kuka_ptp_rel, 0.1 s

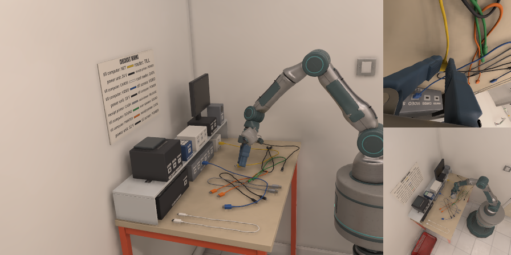R joints -1 31 107 38 40 -60, 590 107 858, 14 40 -91, -55 79 27, 12. Torso joints 79. Base. Camera 8 1621 1594, 46 -83 -31, -88 -46 -8

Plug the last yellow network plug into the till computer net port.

PTP_REL {A1 1.23, A2 2.41, A3 -5.89, A4 -2.11, A5 0.19, A6 10.05}
GRIP(0.0)
